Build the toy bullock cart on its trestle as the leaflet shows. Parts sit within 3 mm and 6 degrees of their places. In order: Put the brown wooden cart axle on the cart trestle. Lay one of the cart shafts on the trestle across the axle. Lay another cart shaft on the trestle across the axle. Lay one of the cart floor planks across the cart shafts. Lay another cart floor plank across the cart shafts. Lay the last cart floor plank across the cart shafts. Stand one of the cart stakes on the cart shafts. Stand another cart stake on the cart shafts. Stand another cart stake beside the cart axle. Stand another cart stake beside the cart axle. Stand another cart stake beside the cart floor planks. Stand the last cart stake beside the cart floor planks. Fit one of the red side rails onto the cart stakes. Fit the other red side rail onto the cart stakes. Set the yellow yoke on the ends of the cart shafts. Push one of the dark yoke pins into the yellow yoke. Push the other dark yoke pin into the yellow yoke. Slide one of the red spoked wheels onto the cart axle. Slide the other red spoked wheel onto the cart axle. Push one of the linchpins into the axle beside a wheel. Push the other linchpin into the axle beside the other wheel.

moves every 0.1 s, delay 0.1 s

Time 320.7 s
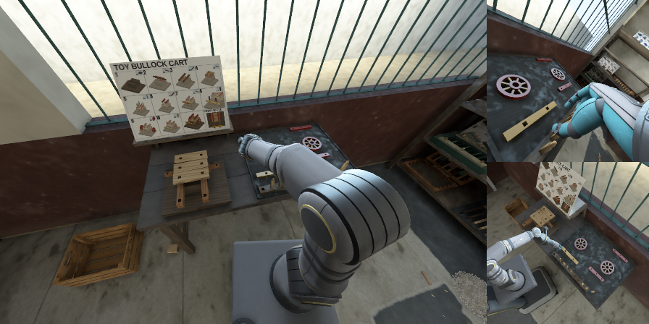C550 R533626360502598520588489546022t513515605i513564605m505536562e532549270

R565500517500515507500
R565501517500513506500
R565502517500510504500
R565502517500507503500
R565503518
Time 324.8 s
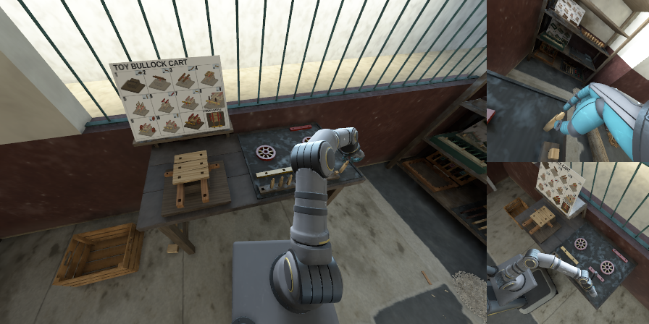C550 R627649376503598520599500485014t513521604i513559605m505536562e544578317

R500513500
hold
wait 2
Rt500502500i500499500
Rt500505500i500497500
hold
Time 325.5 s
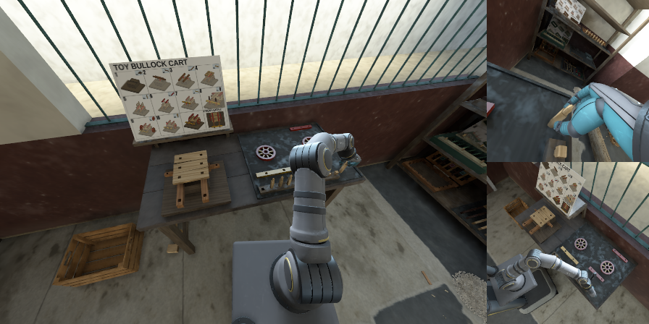C550 R627655375503598520599500485015t513520604i513559605m505536562e545581318

Rt500504500i500497500
Rt500503500i500497500
Rt500503500
Rt500503500i500497500
Rt500503500i500497500
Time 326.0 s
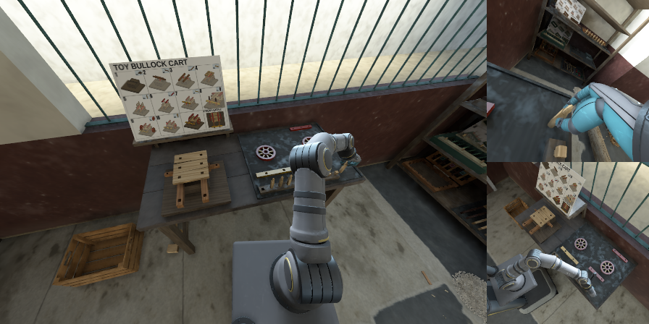C550 R627655375503598520599500485007t513526604i513555605m505536562e545581318

Rt500504500i500497500
Ri500497500
Rt500504500i500497500
Rt499500500i499500500
Rt500505498i500495498m500500499
Rt501510496i502490496m500500497
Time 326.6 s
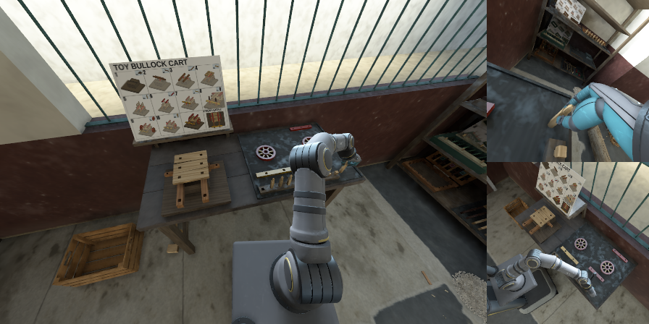C550 R627655375503598520599500485002t513530605i513552605m505536562e545581318

Rt501513496i502488496
Rt501512496m500500497
Rm500500497
hold
Rm500500497
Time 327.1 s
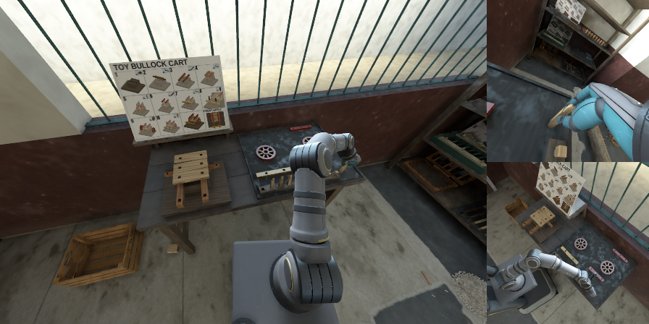C550 R627655375503598520599500485000t513531604i513551605m505537558e545581318

hold
hold
Rm500500498
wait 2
R500498500m500501498
R500489500
R501480497
R504479484
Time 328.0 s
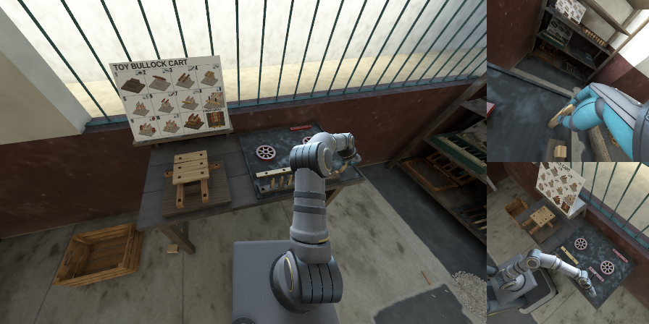C550 R626654375503598520599500485000t513531604i513551605m505537553e544580318

R507485469
R509493462
R509497464
R506499476
hold
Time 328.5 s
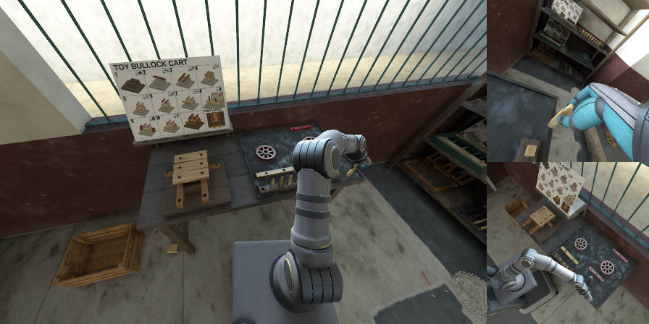C550 R629648364504598520599500485000t513531604i513551605m505538553e544572312

hold
hold
B500501500
B499507500
B496517500
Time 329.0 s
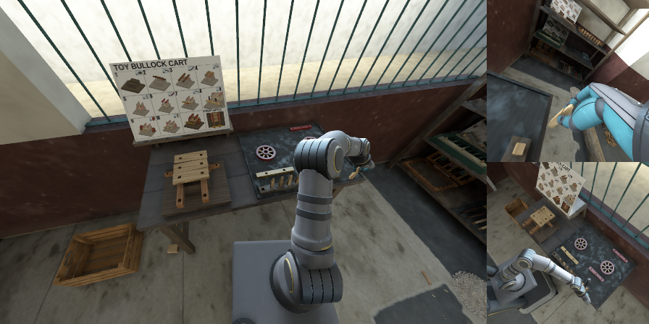C550 R630648361503598520599500485000t513531604i513551605m505538553e544571311

R498499500 B493530500
B491541500
B489551500
B488558500
B487563500
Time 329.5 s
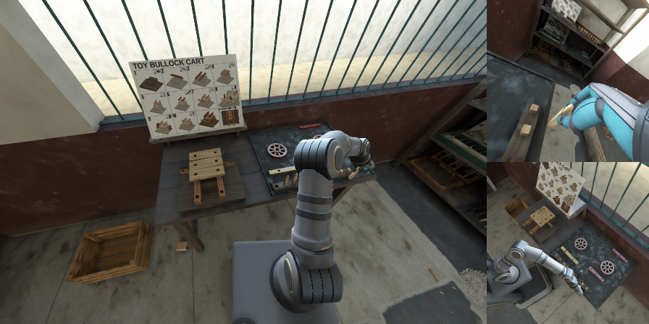C549 R623647358503598520599500485000t513531604i513551605m505538553e540570308

B487564500
B487563500
B487560500
B488554500
B490545500
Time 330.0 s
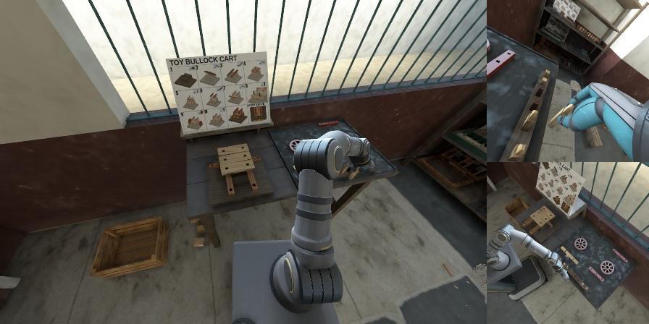C549 R626645362503598520599499485000t513531604i513551605m505538553e543568312

B493534500
B496521500
B498509500
hold
hold
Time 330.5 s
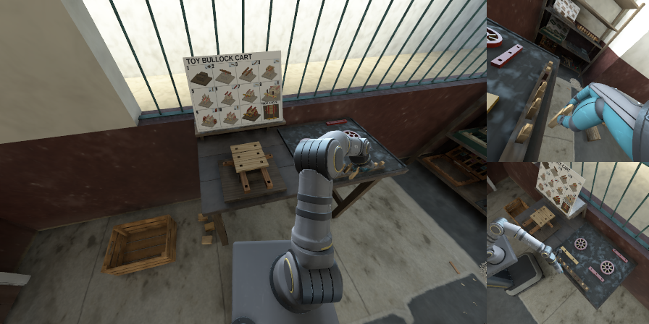C550 R630650363503598520599499486000t513531604i513551605m505538553e545573313

hold
hold
hold
R500487500500498500500
R499473500500496500500
R494457501500492500500
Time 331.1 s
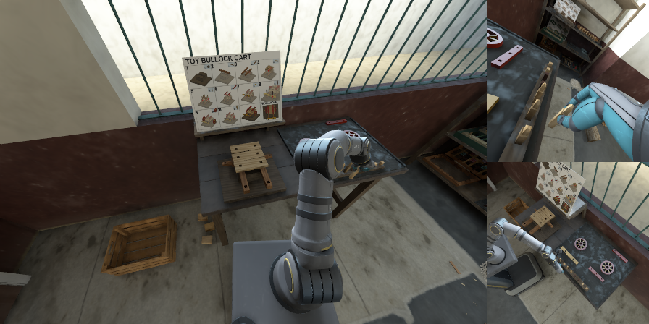C550 R629648363503598520599500487000t513531604i513551605m505538553e544572312

R486450503500490500500
R473450506500488499500
R461457509500486499500
R450471511500486499500
R443483512500486500500
